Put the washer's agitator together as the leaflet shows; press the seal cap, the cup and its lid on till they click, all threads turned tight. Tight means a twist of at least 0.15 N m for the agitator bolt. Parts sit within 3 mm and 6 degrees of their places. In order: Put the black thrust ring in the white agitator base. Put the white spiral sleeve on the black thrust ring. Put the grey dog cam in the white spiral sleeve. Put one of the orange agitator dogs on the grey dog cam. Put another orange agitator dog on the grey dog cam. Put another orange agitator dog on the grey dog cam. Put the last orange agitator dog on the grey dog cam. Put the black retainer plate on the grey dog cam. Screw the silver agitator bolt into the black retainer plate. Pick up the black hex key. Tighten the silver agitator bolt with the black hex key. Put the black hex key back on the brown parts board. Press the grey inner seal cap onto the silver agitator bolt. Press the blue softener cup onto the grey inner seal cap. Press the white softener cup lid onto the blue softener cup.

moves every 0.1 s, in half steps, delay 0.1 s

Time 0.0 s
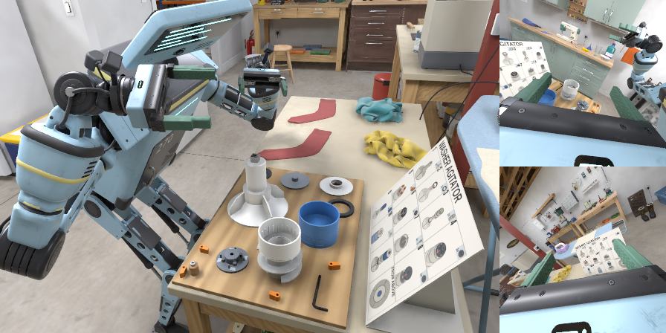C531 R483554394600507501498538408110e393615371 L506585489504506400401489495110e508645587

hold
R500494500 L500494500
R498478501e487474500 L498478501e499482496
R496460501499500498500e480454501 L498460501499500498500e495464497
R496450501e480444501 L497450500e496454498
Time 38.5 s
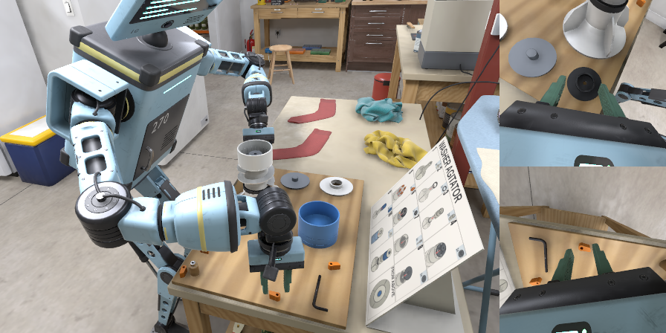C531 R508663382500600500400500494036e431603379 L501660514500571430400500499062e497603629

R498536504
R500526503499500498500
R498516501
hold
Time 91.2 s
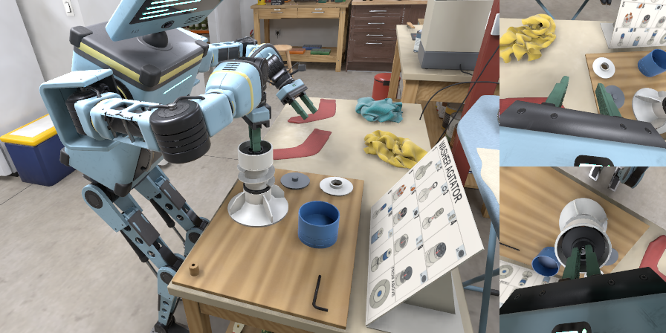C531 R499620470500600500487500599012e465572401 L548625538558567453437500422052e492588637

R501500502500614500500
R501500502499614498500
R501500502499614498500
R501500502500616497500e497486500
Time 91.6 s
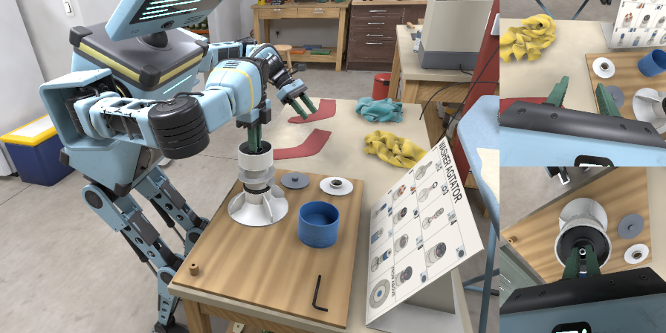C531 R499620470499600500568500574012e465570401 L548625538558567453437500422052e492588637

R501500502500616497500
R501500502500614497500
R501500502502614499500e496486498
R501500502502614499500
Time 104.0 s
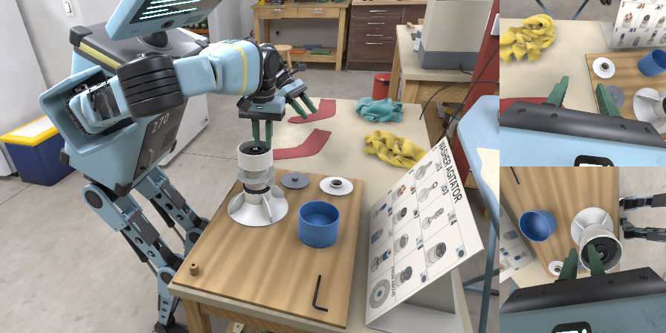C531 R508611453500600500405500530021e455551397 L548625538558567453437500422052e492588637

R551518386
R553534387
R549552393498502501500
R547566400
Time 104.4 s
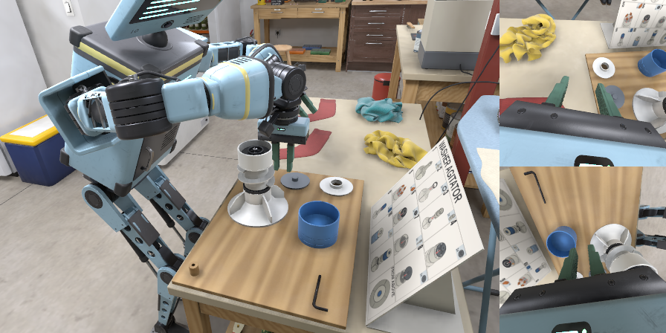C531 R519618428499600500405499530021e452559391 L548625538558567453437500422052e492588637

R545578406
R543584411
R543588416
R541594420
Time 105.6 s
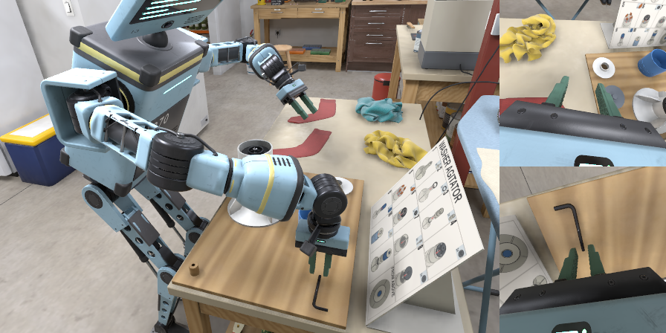C531 R534664395500600499405500531021e461586396 L548625538558567453437500422052e492588637

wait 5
R500502500
hold
R501502502
hold
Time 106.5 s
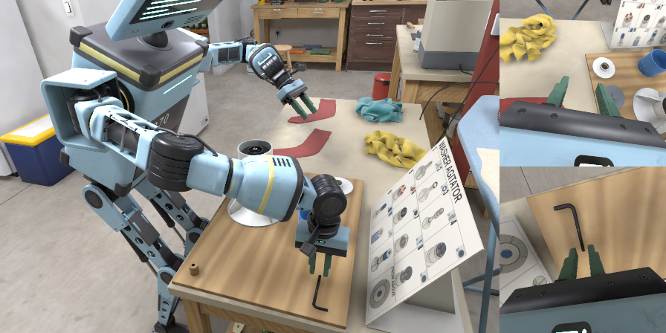C531 R534664395500600499405500531021e461586397 L548625538558567453437500422052e492588637

R500500500
R500500500500502500503
R502512499502502499500
R502530499502504499500
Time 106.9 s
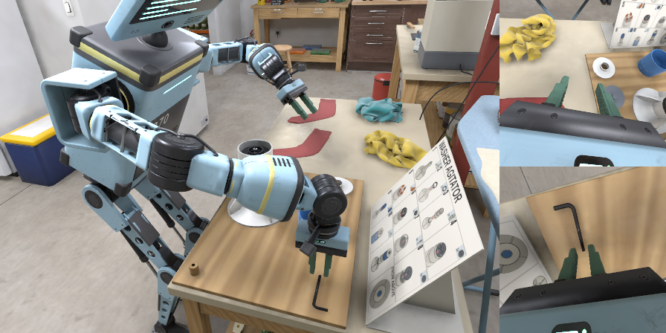C531 R535665395500600500405500532024e461586397 L548625538558567453437500422052e492588637

R502536499
R502530499502502499500
R500518500
hold
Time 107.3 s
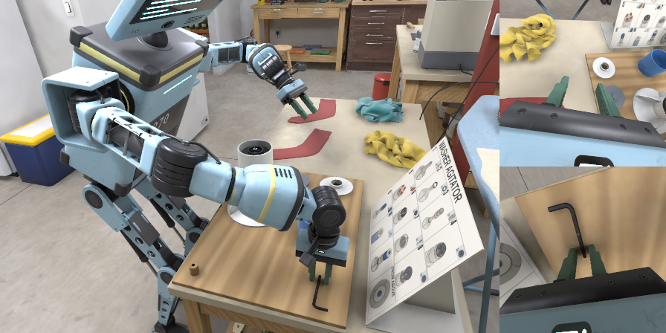C531 R535671395500600501406500533024e462590398 L548625538558567453437500422052e492588637

R500504500
hold
R500504500500500500477
hold
hold
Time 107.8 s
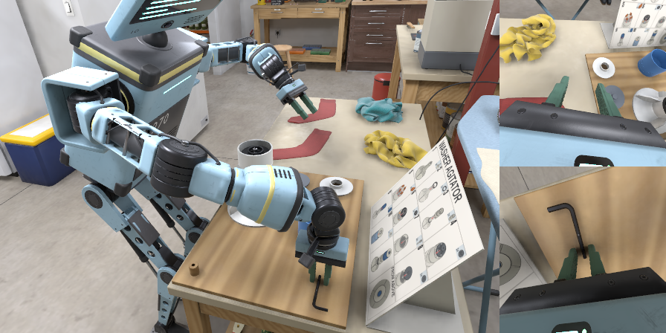C531 R535671395501600500406501533007e462590398 L548625538558567453437500422052e492588637

hold
hold
hold
R500470503509480495500 L483478476504498507472
R502436506520456489500 L467454450508494516500
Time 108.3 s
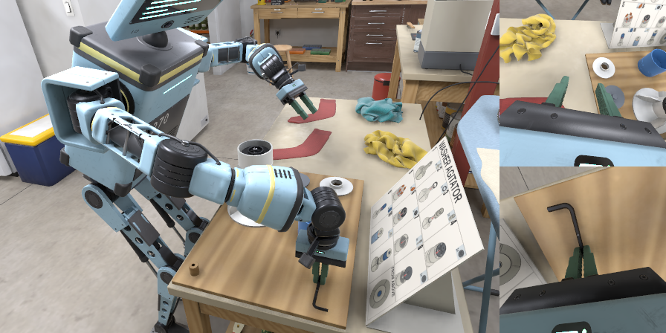C531 R535669396502600503404501528006e461589396 L546623536556569454438499422048e494588635

R502406509525438480500 L452434428511490522500
R498396520527428473500 L443426418512490527500e587466398
R491396533525426464500 L438422414513490528500e585450376
R484406547521428459500 L436424413514488530500e573440365
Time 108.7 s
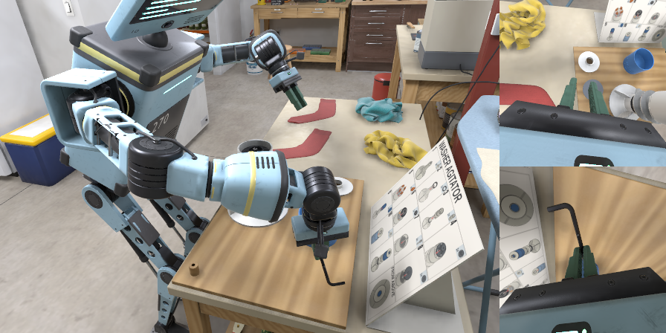C531 R534648400515596525405521478006e450582386 L535608519545582464444495417024e512582614

R478418559518430452500 L434426409514488530500
R476422566518432446500 L431430406514488527500
R470428571517434445500 L430440405514488527500e518422361
R469430572516434443500 L430444402514488527500
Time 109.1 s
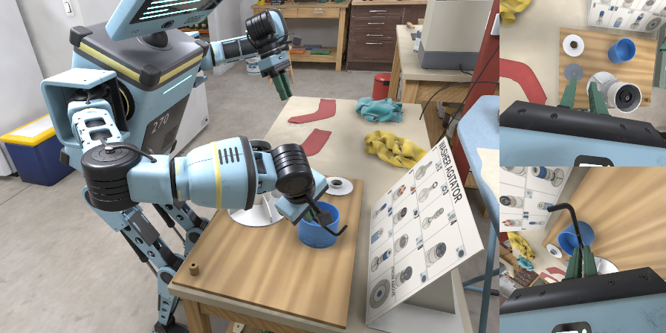C531 R529630414531582549442557441006e435582377 L520593499529593477454493412024e521566583

R465434575514436442500 L429450403516488526500e480408374
R465440578515438439500 L429458403516488526500e463406383
R462444580514442435500 L431464406515488524500e456428386
R461452581511446431500 L436480413513488523500
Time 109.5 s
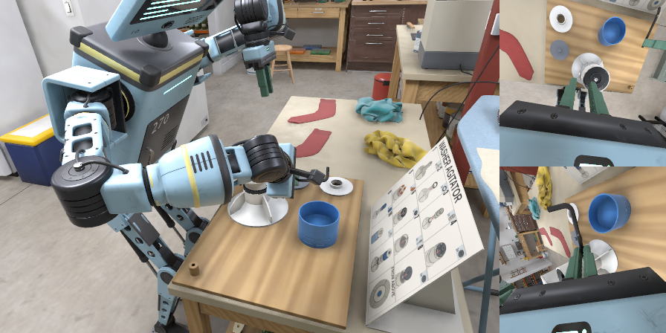C531 R521616431536560571505575434006e426588374 L504583478511599492463497407024e514548555

R459462583509452428500 L458506442511490520500
R459472585509458426500 L480528475509494514500
R458482588509464420500 L495526494504496507500
R456492588510470417500e474556506 L499514498503498503500
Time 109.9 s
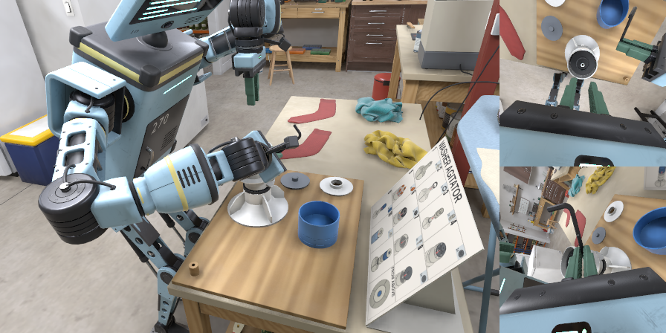C531 R512610450537534586565557450006e419597374 L498586469500600499469499405024e511549544

R454498586510474417500 L499504498
R455500581511478419500
R462502567510482433500
R472502548506488451500
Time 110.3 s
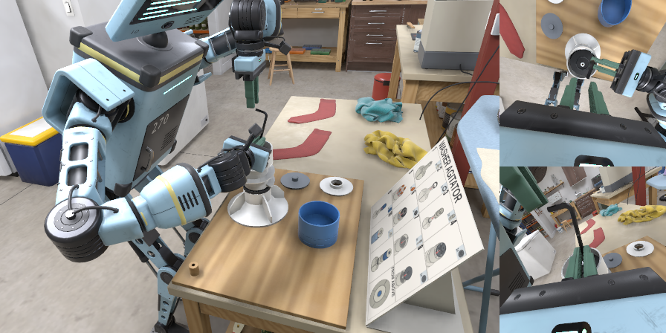C531 R502610467534506594593513465006e416613378 L498587469500600500469500405024e511550543

R484500528503492472500
R493500514501496489500
hold
hold
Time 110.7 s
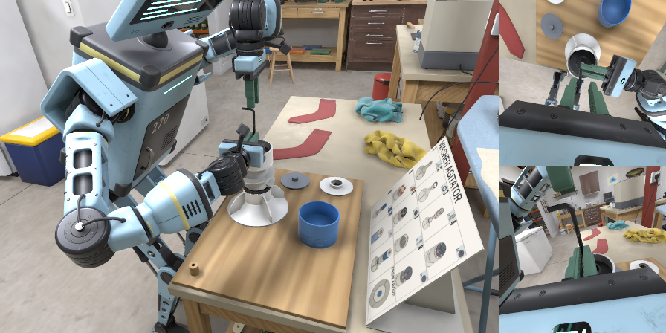C531 R500610471531501595595501469006e416617380 L498587469500600500469500405024e511550543

R500502500500500500500
hold
hold
hold
L501516504498500501500
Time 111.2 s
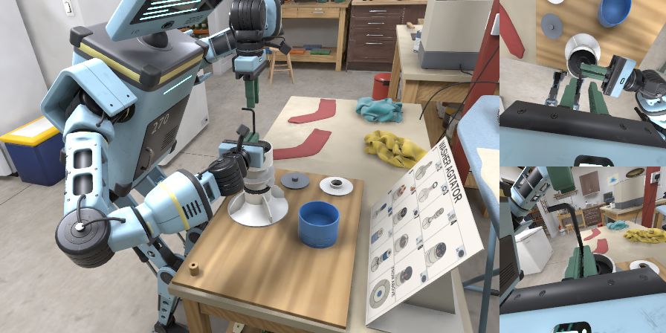C531 R500610471531501595595501469006e416618380 L498587469500600500469500405024e511550543

L502532509
R500500500 L504540507
L503540503500502500500
L500540500
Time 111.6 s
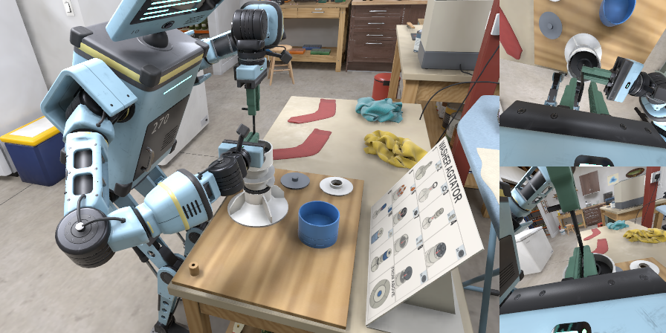C531 R500610471531501595595501469006e416618380 L498595471499600499469499405024e514554545

L500536500
L500522500
hold
hold
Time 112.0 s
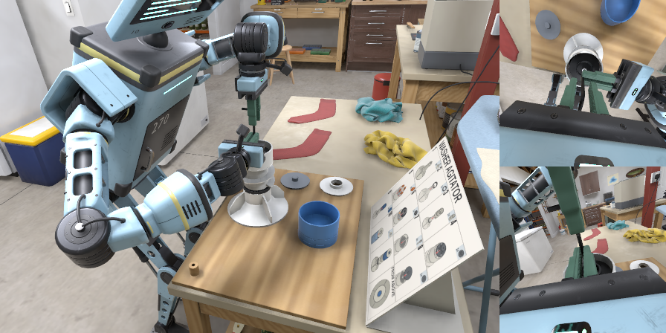C531 R500610471531501595595501469006e416618380 L498600470499600499469499405024e515557546

L498500501500500500476
hold
hold
hold
hold
